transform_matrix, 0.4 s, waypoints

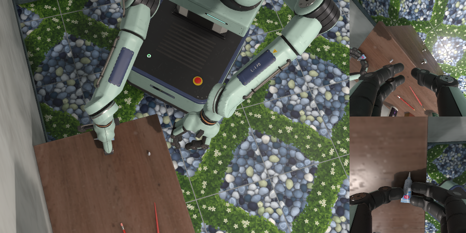R 771 -4 7, 0 2 -100, -77 -63 -2, 12, tips 0 -19 158, 15 15 159, -15 15 160. L 694 252 126, 29 -19 -94, -16 96 -24, 14, tips 0 19 177, 15 -18 178, -15 -18 178. Camera 1221 328 1697, -35 -9 -93, -46 88 9
right matrix: 0.634 -0.773 0.002 0.771 -0.773 -0.634 0.023 -0.004 -0.017 -0.016 -1.000 0.007; gripper: 0.012; thumb: 0.000 -0.019 0.158; index: 0.015 0.015 0.159; middle: -0.015 0.015 0.160
left matrix: -0.942 -0.164 0.292 0.694 -0.224 0.956 -0.187 0.252 -0.248 -0.242 -0.938 0.126; gripper: 0.014; thumb: 0.000 0.019 0.177; index: 0.015 -0.018 0.178; middle: -0.015 -0.018 0.178

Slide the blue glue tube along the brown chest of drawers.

right matrix: 0.835 -0.550 -0.001 0.771 -0.547 -0.832 0.093 -0.004 -0.052 -0.078 -0.996 0.019; gripper: 0.000; thumb: 0.000 -0.015 0.157; index: 0.015 0.012 0.158; middle: -0.015 0.012 0.158
left matrix: -0.942 -0.164 0.292 0.694 -0.224 0.956 -0.187 0.252 -0.248 -0.242 -0.938 0.127
